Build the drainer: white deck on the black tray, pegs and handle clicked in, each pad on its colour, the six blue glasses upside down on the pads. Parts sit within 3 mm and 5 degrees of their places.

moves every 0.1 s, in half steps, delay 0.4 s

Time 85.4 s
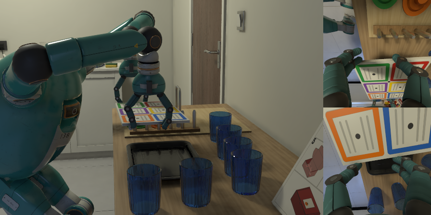C513 R492571512499599510600500503070t500456645i512543646m488543646e426524474 L477573592501598482600499503070t500544646i512457647m488457647e488504677

hold
hold
hold
Rt500499501i500500501 Lm500502501
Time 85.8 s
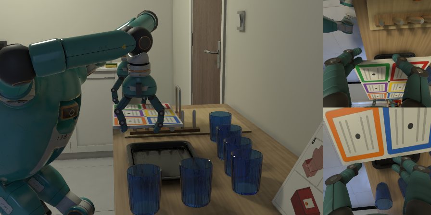C513 R490570510499599510600501501070t500456645i512543646m488543646e423524472 L477573590501598481600499501070t500544646i512457647m488457646e490503674

hold
Lt500500501
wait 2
R506500513 L508494476
R514504503 L515498464
R528514487504500500500i500499499 L527510450m500503500
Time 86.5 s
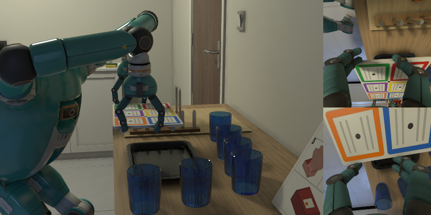C513 R490570509499599510600500501070t500456646i512543647m488543646e423524472 L477573590501598481600499501070t500544646i512457647m488457647e490504674

R538526474 L538522436494502499500
R544544465t500499499 L544538427
R546560464 L546554426
R542566469 L542562431
R536566478t500498500 L535560440
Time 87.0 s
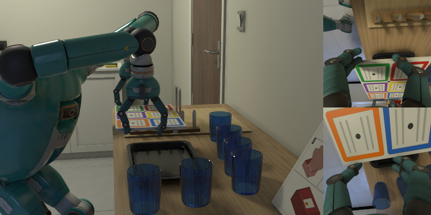C513 R494573505499599510600501501070t500456646i512543647m488543646e425526473 L480575585501598482600499501070t500544646i512457647m488457647e492506668

R525552491 L525546453
R515536502 L517530463
R509518511 L509514473
hold
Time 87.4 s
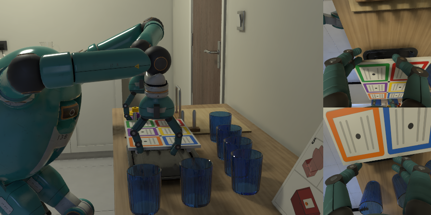C513 R503585494499599511600501501070t500456645i512543646m488543646e430532474 L489588574501598482600500501070t500544646i512457647m488457647e497514656

hold
hold
hold
Rt500498501i500499501
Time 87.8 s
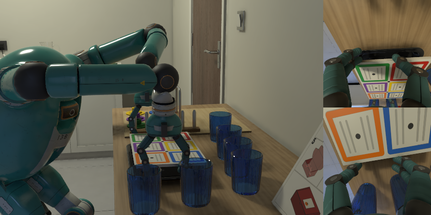C513 R506592490499599511600501501070t500456645i512543646m488543646e432534474 L492595570501598482600499501070t500544646i512457647m488457647e498517654

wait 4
R499500522 L499494484
R498502523 L497494483t500500499m500503499
R498504523i500499499 L497498483e496492490
R499508522 L497504483e498496489
R499514522 L497508483
R499516522t500499499 L499510484
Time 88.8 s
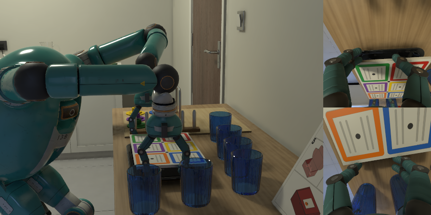C513 R506592490499599511600500501070t500456646i512543647m488543646e432534474 L492595571501598481600499501070t500544646i512457647m488457647e498517654

R500512519 L502508485t500500501m500503501
R501506516 L500502486
R503502512 L501498490
R503500508e501496502 L500494496
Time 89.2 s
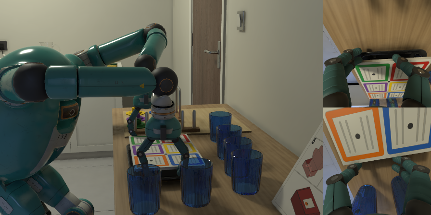C513 R505595491499599510600501501070t500456646i512543646m488543646e431535473 L491597571501598481600499501070t500544645i512457647m488457646e498517653

R502500503e501494502 L499494498
R502498499502500499500 L500496500
R501498497 L501498502t500499500
Lm500501500
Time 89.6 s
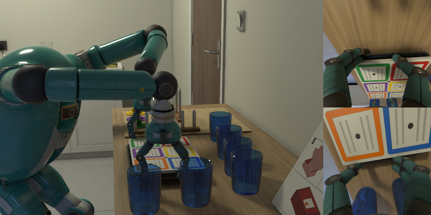C513 R505596490499599511600500501070t500456645i512543646m488543646e431535473 L491599571501598480600499501070t500544646i512457647m488457647e498518654

Lm500499500
Rt500501500i500501500 Lm500498500
hold
Lm500498500
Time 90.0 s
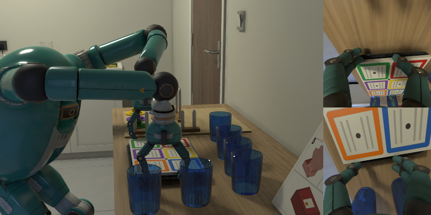C513 R505596490500599512600500501070t500455645i512542646m488543646e431535473 L491598571501598479600499500069t500544646i512457647m488459647e498518655

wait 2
R502496499 L498496501
R502490496 L498490504
R501476494 L500480507
R498462489 L500468512502504499500
R496442479496500500500 L498458520503512498500
R492426469493500500500 L498454530502520496500t500496500i500504500m500504500
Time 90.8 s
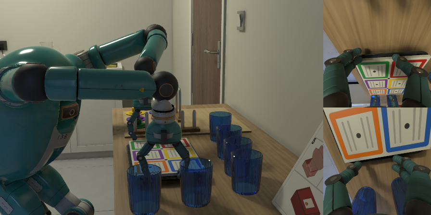C513 R506595490500599512600500501070t500456645i512543646m488543646e431534474 L491597572501598479600499500070t500544646i512457647m488457647e498517655

R491422463490500499500 L499454543504528495500t500488500i500512500m500512500
R489430457488500500500 L499458550506534494500t500488500i500512500
R491450463490500499500 L498460553506536494500t500488500i500512500m500512500
R492468472493500500500 L497462556506538494500t500488500i500512500m500513500
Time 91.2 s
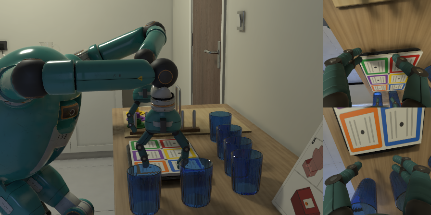C513 R505586486500599510600500501070t500456645i512543646m488543646e431532474 L491590575501598480600498494069t500544646i512457647m488457647e497515658

R496484486 L499466558507538496500t500488500i500512500m500513500
R500494496 L500472557507538496500t500495499i500504499m500504499e484492550
Re499492503 L499480555507538496500t500480493i500516495m500515495e484494546
L499486555507538496500t500496499i500503499m500503499
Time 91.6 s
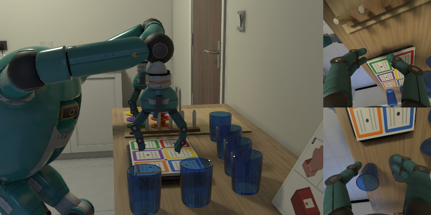C513 R503572478501600503600499501070t500456645i512543646m488543646e429527474 L490580587501599483594493466039t500528646i512472647m488472647e494511671

L499492555505538497500t500484494i500513496m500514496
L497498556505538497500t500506503i500498502m500497502
L497498556505538497500t500495499i500504500m500504500
L499498555508540497500t500509504i500495503m500494503
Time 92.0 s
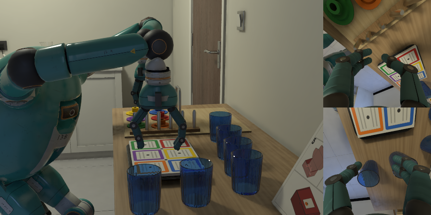C513 R503571477500600502600500501070t500456645i512543646m488543646e429526474 L490575599500599488580493441010t500512642i512485644m488485644e491511682

L499498555508540497500
L499498555506538498500
L497496556506538498500e476504544
L497496556506538498500i500499500
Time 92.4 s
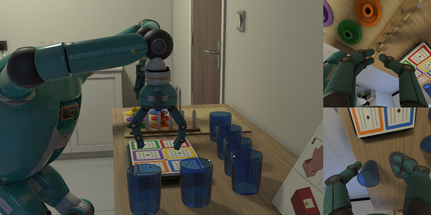C513 R503571477500600502600500501070t500456645i512543646m488543646e429526474 L490575612499600492560494420008t500512643i512487645m488487645e488513692

L499498550504536500500
L498500546504532500500
L499498536504526500500
L500498526504518500500
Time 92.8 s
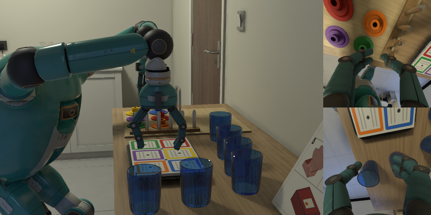C513 R503571477500600502600500501070t500456645i512543646m488543646e429526474 L489574624498600496534497406018t500518645i512483647m488483647e483515701

hold
hold
L500500500500500500500
hold
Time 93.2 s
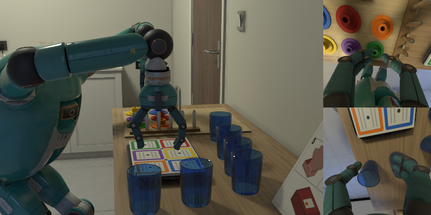C513 R503571477500600502600500501070t500456645i512543646m488543646e429526474 L489573632498600499515499401018t500518646i512483647m488483647e479517707

hold
B500498502
B501494505
B503489509
B504484512
B505480516
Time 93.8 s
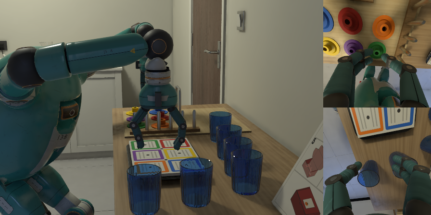C513 R503571477500600502600500501070t500456645i512543646m488543646e429526474 L489574632498600499515500401018t500518646i512483647m488483647e479517707

B505476519
B506473522
B507470524
B508468526
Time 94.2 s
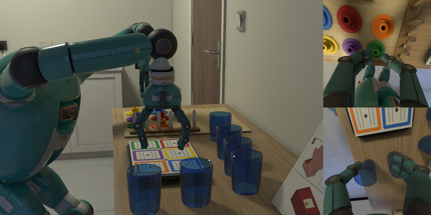C513 R506571475500600502600500504070t500456645i512543646m488543646e433526469 L488574630498600499517500402018t500518646i512483647m488483647e475517704

L502500499 B508465527
B508464529
B509463530
B509462531
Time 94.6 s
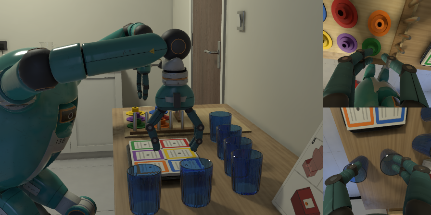C513 R515571472500600502599500511070t500456645i512543646m488543646e443526460 L486574625498600499524499403018t500518646i512483647m488483647e468517697

B509462530
B509463530
B509464529
B508466528
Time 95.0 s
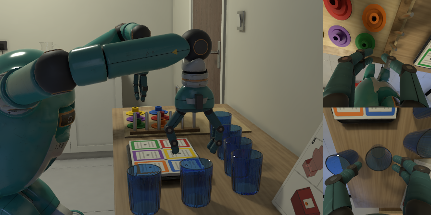C513 R526571467500600502598500520070t500456645i512543646m488543646e456526450 L484573617498600499533499405018t500518646i512483647m488483647e460517688

B508468526
B507470523
B506474521
B505478518
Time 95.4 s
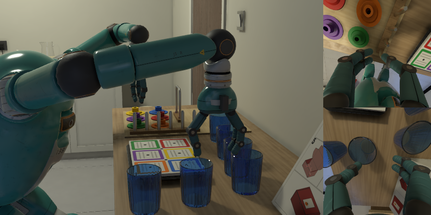C513 R538571464500600502596500528070t500456645i512543646m488543646e469526440 L483573610498600499541500409018t500518646i512483647m488483647e452517678

B504481515
B503485512
B502490508
B501495504
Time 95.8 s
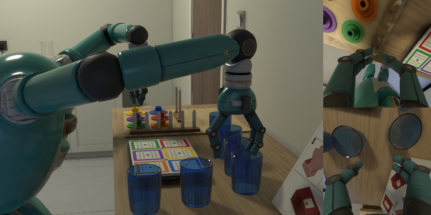C513 R548572462499600502594500535070t500456645i512543646m488543646e480526434 L483573604498600499547500412018t500518646i512483647m488483647e448517670

hold
hold
hold
hold
